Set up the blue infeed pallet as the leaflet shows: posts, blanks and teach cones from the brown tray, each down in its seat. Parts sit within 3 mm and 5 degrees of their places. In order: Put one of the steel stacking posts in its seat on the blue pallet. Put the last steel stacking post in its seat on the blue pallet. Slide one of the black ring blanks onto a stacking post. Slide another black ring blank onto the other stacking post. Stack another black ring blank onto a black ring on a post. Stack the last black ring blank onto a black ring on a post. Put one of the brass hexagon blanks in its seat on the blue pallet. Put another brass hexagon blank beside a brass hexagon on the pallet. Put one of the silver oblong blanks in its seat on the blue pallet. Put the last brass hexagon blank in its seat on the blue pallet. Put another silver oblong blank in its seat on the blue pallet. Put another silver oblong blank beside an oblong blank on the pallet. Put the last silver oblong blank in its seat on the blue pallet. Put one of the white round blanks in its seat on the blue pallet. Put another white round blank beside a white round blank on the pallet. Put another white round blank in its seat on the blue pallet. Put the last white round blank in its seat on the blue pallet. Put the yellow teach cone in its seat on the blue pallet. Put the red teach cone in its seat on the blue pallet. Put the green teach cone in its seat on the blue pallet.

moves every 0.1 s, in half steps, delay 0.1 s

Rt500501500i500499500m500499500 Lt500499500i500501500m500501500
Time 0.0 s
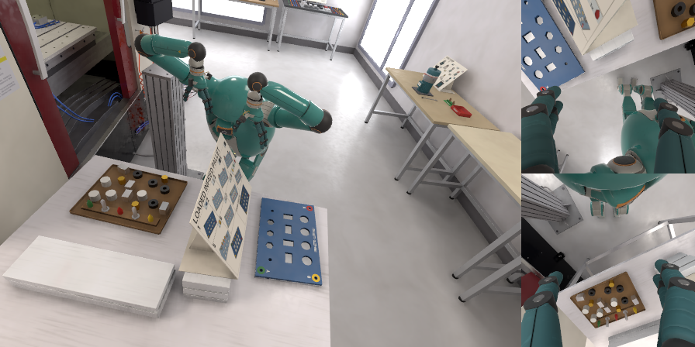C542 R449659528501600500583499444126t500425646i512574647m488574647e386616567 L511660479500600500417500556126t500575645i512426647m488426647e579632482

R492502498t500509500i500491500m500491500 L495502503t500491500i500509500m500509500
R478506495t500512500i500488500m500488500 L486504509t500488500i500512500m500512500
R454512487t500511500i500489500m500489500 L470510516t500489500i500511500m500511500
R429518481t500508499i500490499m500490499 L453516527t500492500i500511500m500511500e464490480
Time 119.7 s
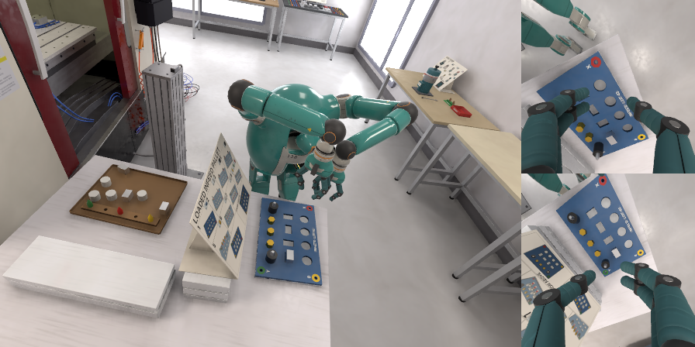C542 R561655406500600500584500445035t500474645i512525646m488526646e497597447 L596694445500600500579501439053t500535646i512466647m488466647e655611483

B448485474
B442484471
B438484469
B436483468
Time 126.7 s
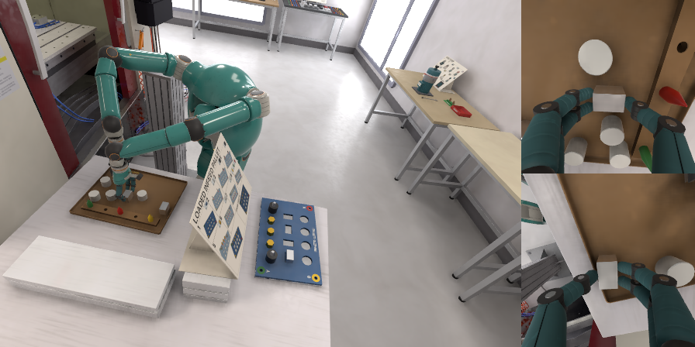C542 R368732489500600500461500408026t500477645i512521646m488521647e354627547 L388732447500600500490500400042t500531646i512472647m488472647e456655473

Rt500511497i500495498m500492498 Lt500482494i500514496m500514496
Rt500518494i500490496m500488496
Rt500517494i500489497m500487496 Lt500482495i500514497m500514497
Ri500488496 Li500514496
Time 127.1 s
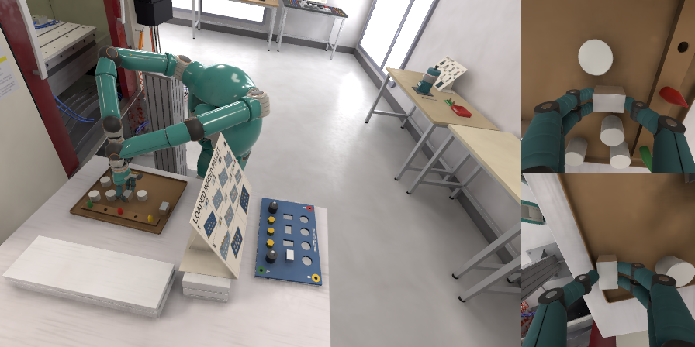C542 R368732489500600500461500408023t500479645i512520646m488520646e354627547 L388732447500600500491500400038t500529645i512473646m488473646e456655473

R500498500t500516494 L500496500
R500486500m500487496 L500484500
R500470500 L500466500
R500446500 L500436500499502498500
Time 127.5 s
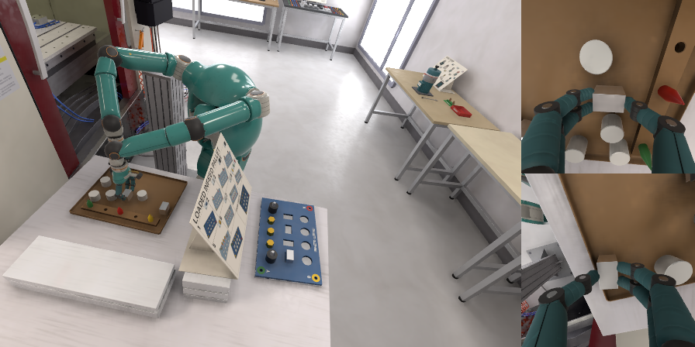C542 R368730489500600500461500408023t500480645i512519646m488519646e354627547 L388730447500600500491500400038t500529645i512473646m488473647e456654472

R503426501e502456522 L503412501
R516412499e507448522 L508396502500506500500
R535414499e512448516 L517390504500514500500
R561436499e519458500 L525396506500524500500
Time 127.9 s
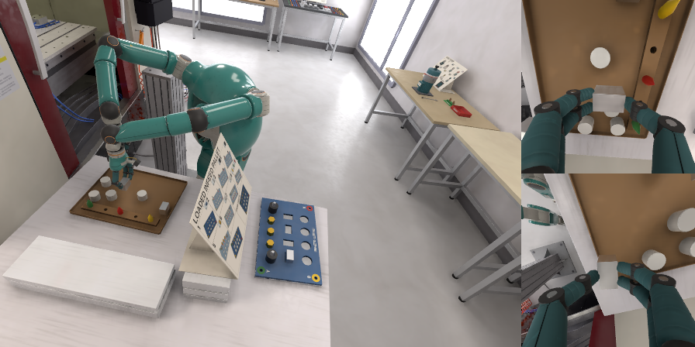C542 R370714489500600500461500408023t500480645i512519646m488519646e354618551 L389710448500600499487499401038t500529645i512473646m488473647e459642469

R579454495500502500500e528462485 L530396507500532500500
R589470495 L537398510500536500500
R595476497500502500500 L539396509500538500500
R597476496500502500500 L539396509500538500500
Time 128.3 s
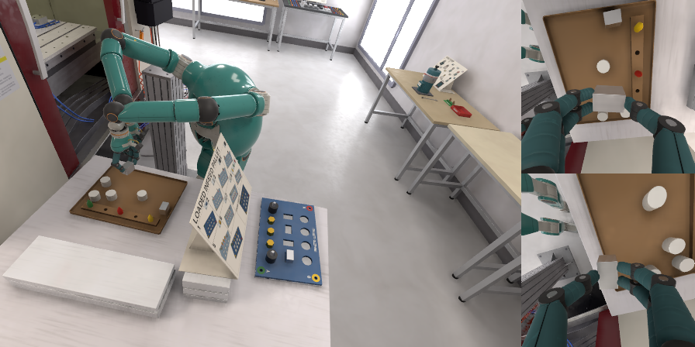C542 R388704488500600500460500408023t500480645i512519646m488519646e360610549 L396688449500600499464499407038t500529645i512473646m488473647e468626464

R597478496500502500500e547474463 L539398509502538499500
R597478496500502500500e552474462 L539398509502538499500
R597478496e553478464 L539398509499538498500
R596476494500502500500e554480466 L539398509499538498500
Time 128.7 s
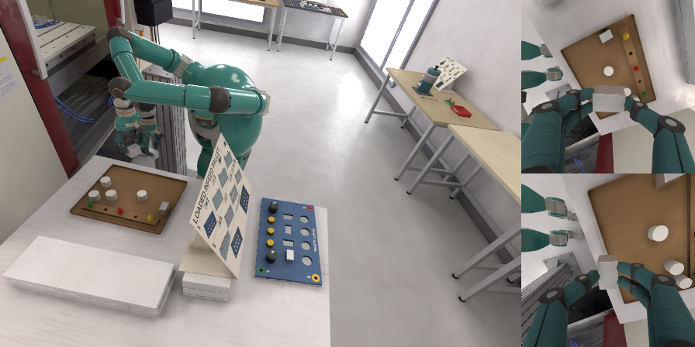C542 R409700487500600500459499409023t500480645i512519646m488519646e370605541 L404666451500600500439499421038t500529645i512473646m488473647e477614462

R596478494e559482465 L537398510500538500500
R592482496502502499500e558486468 L539404509502536499500
R584478494499502498500 L536404508500534500500
R562484496499502498500 L526430507500526500500
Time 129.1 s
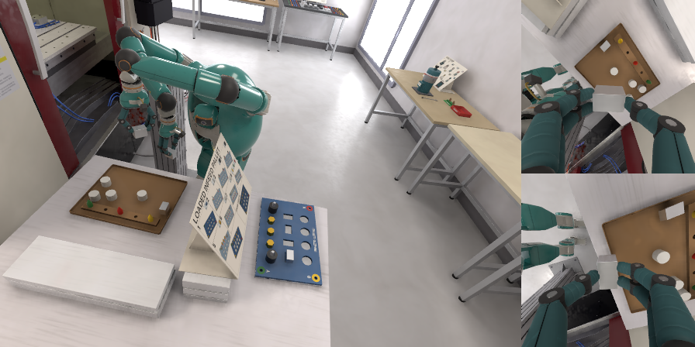C542 R430695485500600500458500409023t500480645i512519646m488519646e382601534 L413644453500600499419499441038t500529645i512473646m488473647e484604463

R538492500 L517460504501518497500
R518494498 L506478501
L500492500500502500500
R500500500
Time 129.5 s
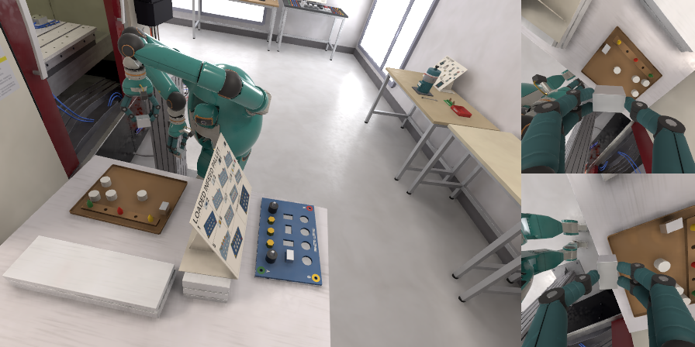C542 R437693485500600500457500410023t500480645i512519646m488519646e388600531 L416636454500600500413500450038t500529645i512473646m488473647e486600465

hold
B499500500
B495503503
B487509507
